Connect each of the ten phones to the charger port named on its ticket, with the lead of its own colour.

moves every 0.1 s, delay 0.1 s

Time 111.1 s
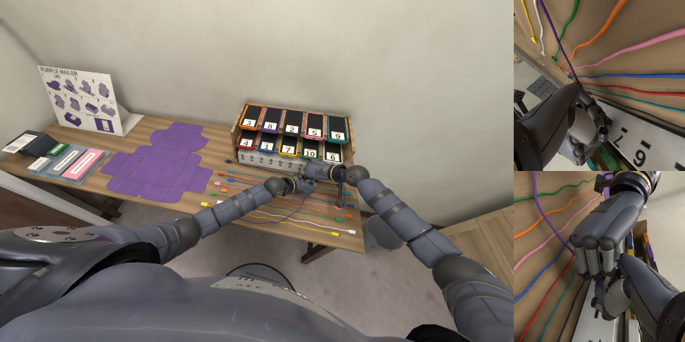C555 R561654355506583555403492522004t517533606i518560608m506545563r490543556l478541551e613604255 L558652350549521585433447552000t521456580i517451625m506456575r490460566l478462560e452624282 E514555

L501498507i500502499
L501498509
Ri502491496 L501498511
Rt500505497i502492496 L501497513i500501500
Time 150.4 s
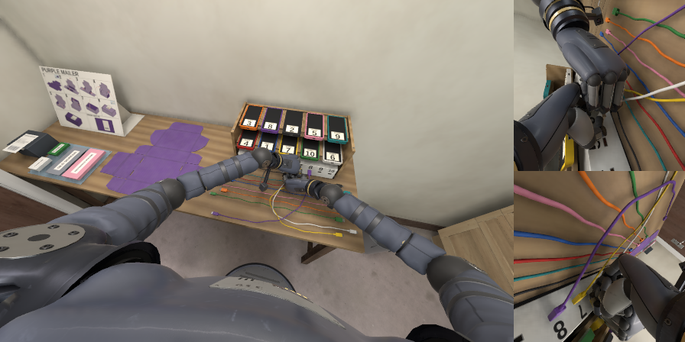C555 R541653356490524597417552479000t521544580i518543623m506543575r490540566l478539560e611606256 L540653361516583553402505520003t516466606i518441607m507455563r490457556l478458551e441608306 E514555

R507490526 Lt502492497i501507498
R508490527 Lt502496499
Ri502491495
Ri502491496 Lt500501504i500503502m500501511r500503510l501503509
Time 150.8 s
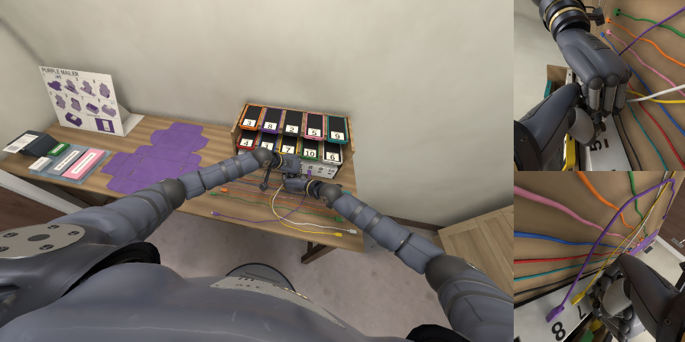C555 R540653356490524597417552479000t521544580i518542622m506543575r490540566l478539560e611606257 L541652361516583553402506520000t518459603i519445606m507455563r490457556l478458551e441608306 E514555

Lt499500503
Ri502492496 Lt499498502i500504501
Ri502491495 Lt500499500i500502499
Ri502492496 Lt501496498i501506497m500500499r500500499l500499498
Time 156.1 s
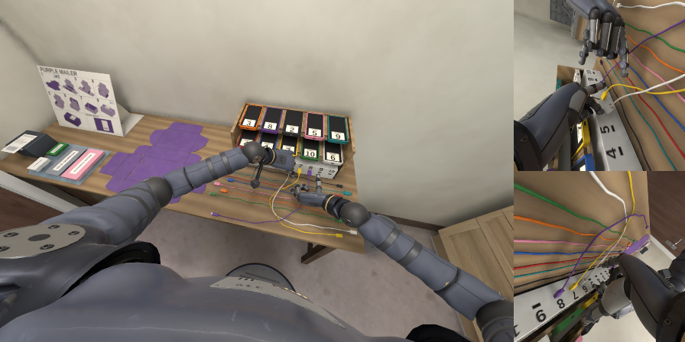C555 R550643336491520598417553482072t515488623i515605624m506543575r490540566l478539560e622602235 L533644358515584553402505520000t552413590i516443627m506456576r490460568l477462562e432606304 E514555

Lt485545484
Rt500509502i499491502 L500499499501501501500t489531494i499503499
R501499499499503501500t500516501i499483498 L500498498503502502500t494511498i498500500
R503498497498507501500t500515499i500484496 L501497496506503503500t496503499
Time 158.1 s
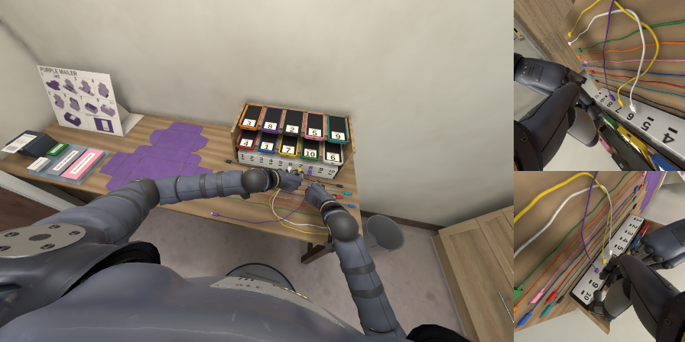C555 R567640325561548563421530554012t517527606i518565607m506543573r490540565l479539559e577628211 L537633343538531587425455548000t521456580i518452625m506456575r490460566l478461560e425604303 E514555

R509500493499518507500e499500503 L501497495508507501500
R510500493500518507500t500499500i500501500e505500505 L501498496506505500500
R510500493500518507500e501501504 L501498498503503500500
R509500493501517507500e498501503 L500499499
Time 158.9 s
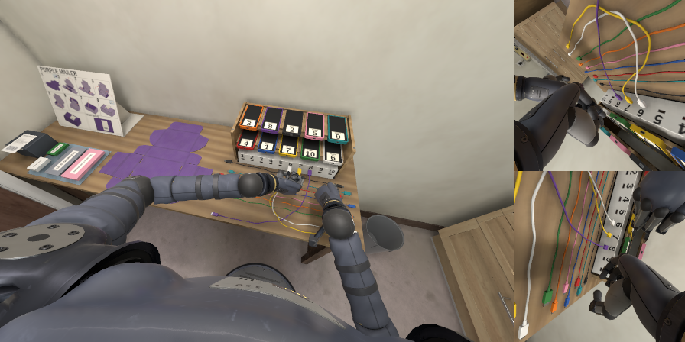C555 R575641318572564528453515587013t517527607i517567608m506543574r490540566l479539560e575629213 L538631340548520585432447551000t521456580i518452625m506456575r490460566l478461560e422602303 E514555

R510505493503517507500e496501500
R510507492503517507500e497500499
R509509492503517507500e499500498
R510511492504517507500e503499499
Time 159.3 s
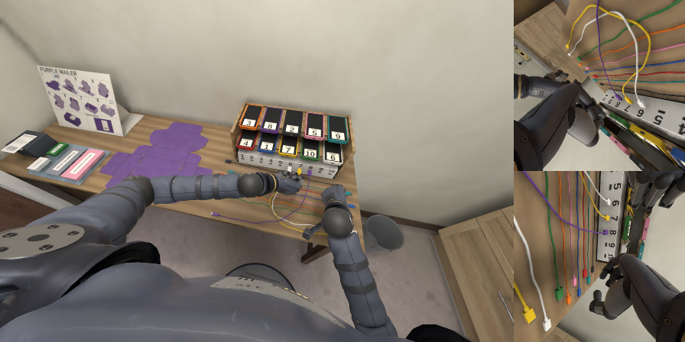C555 R580643314570570512476508597013t517527607i517567608m506543574r490540566l479539560e575629213 L538631340548520585432447551000t521456580i518452625m506456575r490460566l478461560e422602303 E514555

R511515492505518506500e503499497
R511518492505517506500e498500495
R509519493505516505500e498500495
R508518493505515505500e502499497
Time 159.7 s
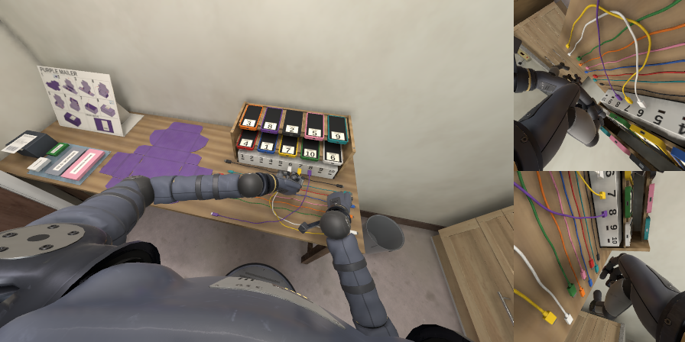C555 R583649311565576501498501600013t517527607i517567608m506543574r490540566l479539560e575629212 L538631340548520585432447551000t521456580i518452625m506456575r490460566l478461560e422603303 E514555

R507515495504511503500e501499497
R505510496503507502500e497500497
R502505498502504501500e497500498
hold
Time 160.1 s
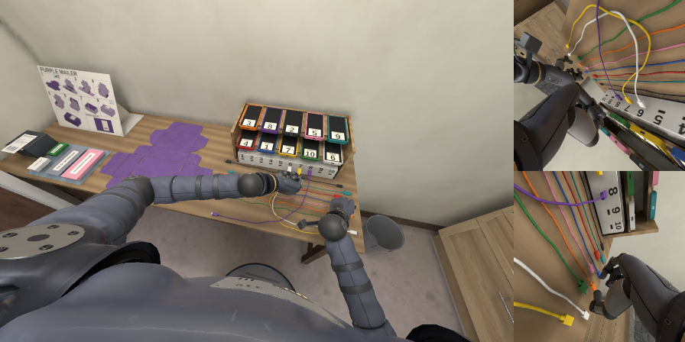C555 R586656308559580494518495598013t517527607i517567608m506543574r490540566l479539560e575628210 L538631340548520585432447551000t521456580i518452625m506456575r490460566l478461560e422602303 E514555

hold
hold
R499507498t500501500
R497514496500499501500t500503499i500497499m500500499r500500499l500500499
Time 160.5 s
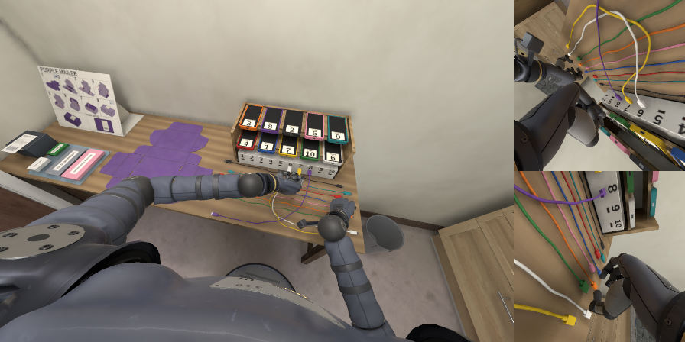C555 R587657308559580493519494598013t517527607i517567608m506543574r490540566l479539560e575628210 L538631340548520585432447551000t521456580i518452625m506456575r490460566l478461560e422602303 E514555

R497517495t500502500i500498500m500501500r500501500l501500500
R498515496t500502499i500497499r500500499l500500499
R499513498t500499500i500500501m500500501r500500501l500500501
R499510499501500500500t500502499i500497499m500500499r500500499l500500499
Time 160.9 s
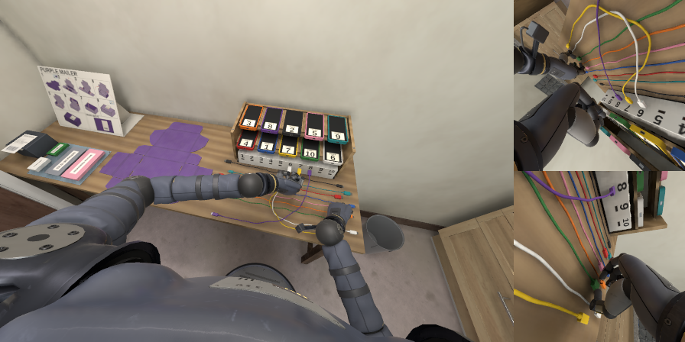C555 R586662306559581494518494598010t517529606i517565608m506544574r490540566l479539559e574628208 L538631340548520585432447551000t521456580i518452625m506456575r490460566l478461560e422603303 E514555

R500506500t500499500i500500501m500500501r500500501l501500500
hold
Rt503499502m500500501l500500501
hold
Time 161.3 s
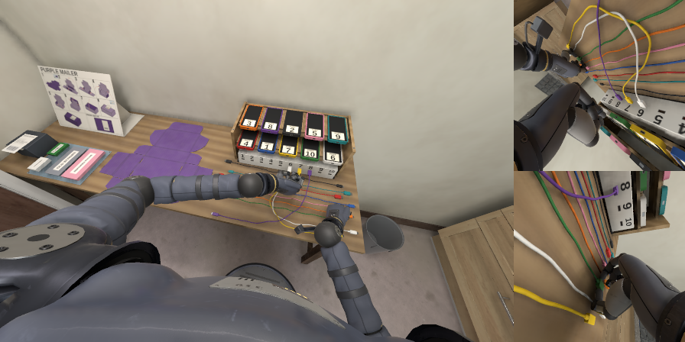C555 R586665306559581495518493598009t516529605i518564607m506543574r490540566l479539559e574628208 L538631340548520586432447550000t521456580i518452625m506456575r490460566l478461560e422603304 E514555

Rt502503502i500497501
Rt502504501i500495500
Ri501495500
Ri501495500
Rt502503500i501495500
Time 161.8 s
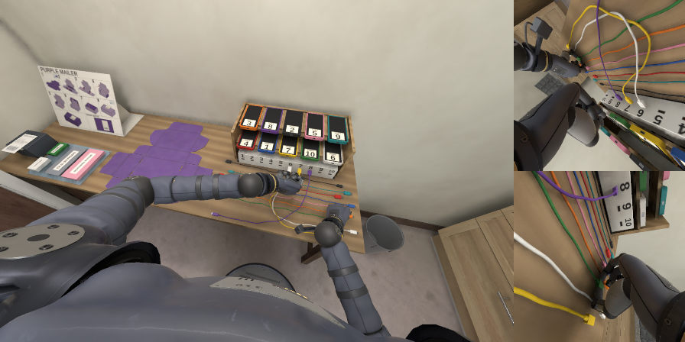C555 R586665307559581495518493598006t516532606i518562608m506543574r490540567l478539560e574628207 L538631340548520586432447551000t521456580i518452625m506456575r490460566l478461560e422603303 E514555

Rt502500500i500498499r500500499
Rt502503499i501495498m500500498r500500498l500500498
Rt502506497i501492496m500500497r500500497l501500497
Rt502507498m500500497r500500497
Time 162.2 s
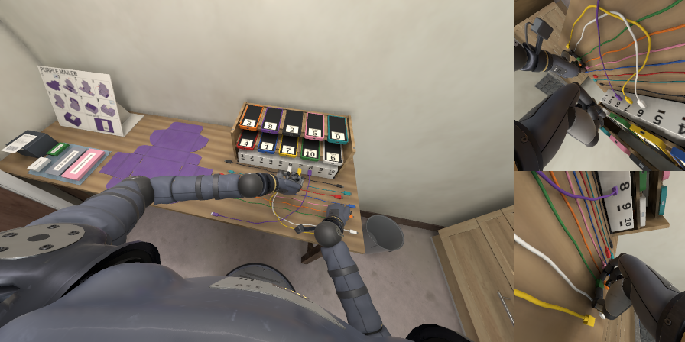C555 R586665307559581495518492598004t516533605i518561607m506543574r490540566l478539559e574628207 L538631340548520586432447551000t521456580i518452625m506456575r490460566l478461560e422603303 E514555

Rm500500497r500500497l501501497
Rm500500497r500500497
Rm500500497r500500497l501500498
Ri501492497m500500497r500500497l500500498
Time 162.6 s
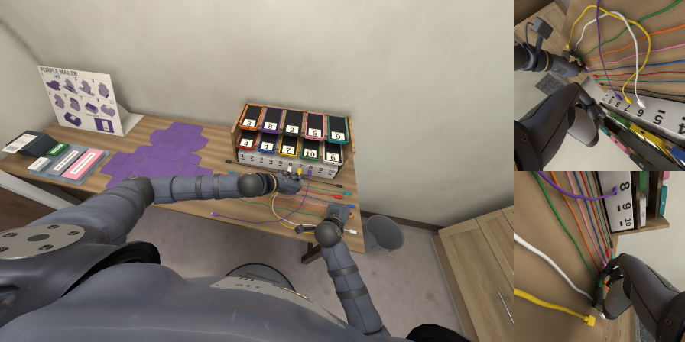C555 R586665307559581495518493598004t516533605i518561607m506544569r490540561l479540555e574628207 L538631340548520586432447551000t521456580i518452625m506456575r490460566l478461560e422603303 E514555

R500500499
R500496499m500500497r500501497l500500498
R501492499
R501490499t501504498i501494498m500500497l500501498
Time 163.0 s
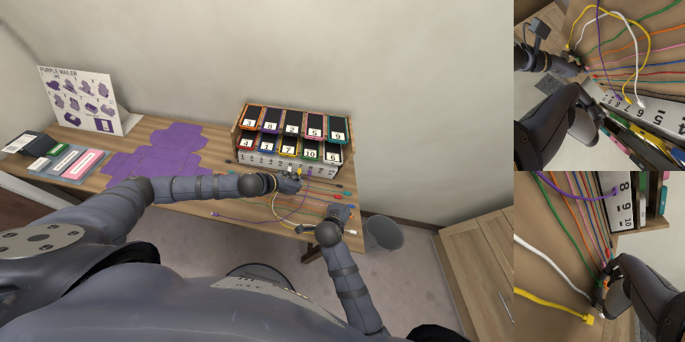C555 R585664306558581495518493598004t517533606i518560608m506544566r490541558l479540553e574628207 L538631340548520585432447551000t521456580i518452625m506456575r490460566l478461560e422602303 E514555

R500490500t501502499i501496499m500501498r499501499
R500490500i501496498m500501499r499502500l500501500
Rm500501501
R500498500
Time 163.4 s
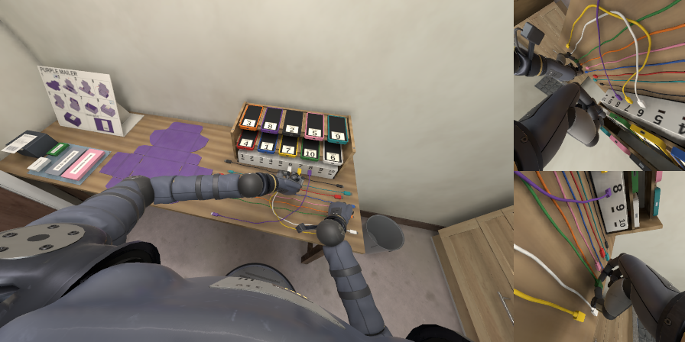C555 R586660306559581495518493598004t518533606i518560608m506544563r490542557l478541552e574628207 L538631340548520585432447551000t521456580i518452625m506456575r490460566l478461560e422602303 E514555

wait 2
R500499501500499500500
R500496503500497500500
R500493505500494500500
R501488509500489500500
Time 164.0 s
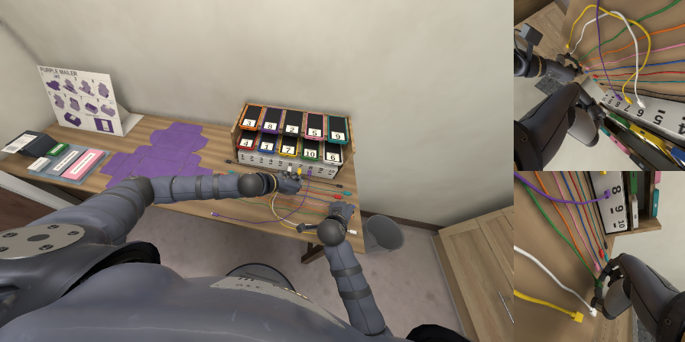C555 R586659306559581496517493598005t518533606i518560608m506545565r490543557l478541552e575628208 L538631340548520585432447551000t521456580i518452625m506456575r490460566l478461560e422602303 E514555

R502485512500485500500
R503482514500483500500
R502482514499482500500
R501484514500481500500
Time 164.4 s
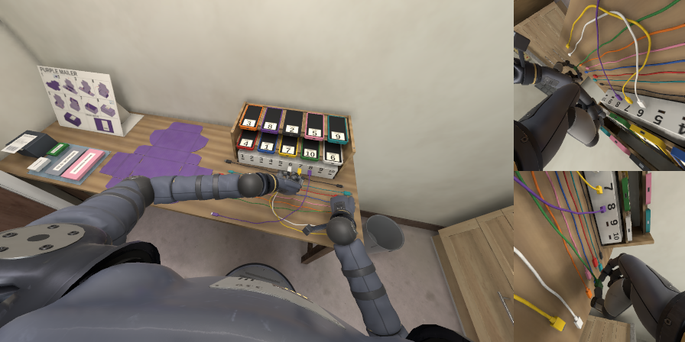C555 R586653312559581507497493600005t518533606i518560608m506545565r490543557l478541552e584626209 L538631340548520585432447551000t521456580i518452625m506456575r490460566l478461560e422602303 E514555

R500487512500481501500
R500491510500482501500t500503498
R500493509500482501500
R499496509499482501500
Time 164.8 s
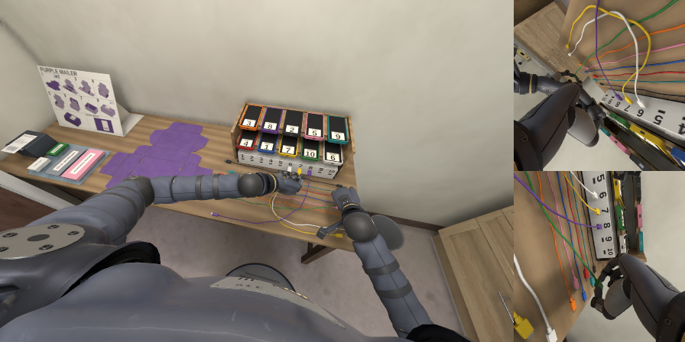C555 R586647317554581522470494595005t518533606i518560608m506545565r490543557l478541552e597621211 L538631340548520585432447551000t521456580i518452625m506456575r490460566l478461560e422603303 E514555

R499497509499481501500
R499498508500481501500
R499498507500482501500
R498499507499482501500t500504498i501495497m500500499r500500499
